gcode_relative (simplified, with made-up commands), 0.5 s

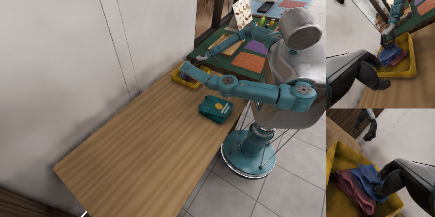R 592 -338 868, 48 26 -84, 73 41 55, 26, tips 15 26 124, 21 67 125, 4 68 125. L 623 -116 935, 4 -16 -99, -22 96 -17, 47, tips 15 -16 124, 21 -78 125, 4 -78 125. Base. Camera 493 878 1719, 21 -63 -75, -97 -25 -7

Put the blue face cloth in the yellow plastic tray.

T1 G91 G1 X1.4 Y4.6 Z1.1 A0.0 B-0.5 C1.0 S26.6
T2 G91 G1 X0.0 Y0.0 Z0.0 A0.0 B0.0 C0.0 S47.1
